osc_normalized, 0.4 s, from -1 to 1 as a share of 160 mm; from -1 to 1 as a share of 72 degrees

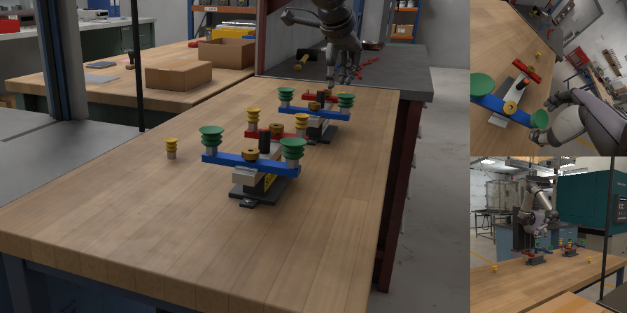R 371 -267 1028, 0 0 -100, -42 -91 0, 46, tips 13 10 105, 20 69 106, 5 69 105, -8 34 55. Base. Camera 333 636 1204, 25 -90 -37, -96 -28 2

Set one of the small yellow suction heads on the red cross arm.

[0.355, 0.198, -0.025, -0.001, -0.006, 0.214, -0.14, 0.000, 0.000, 0.000, 0.000, 0.000, 0.000, 0.000, 0.000, 0.000, 0.000, 0.000, 0.000, 0.000, 0.000, 0.000]
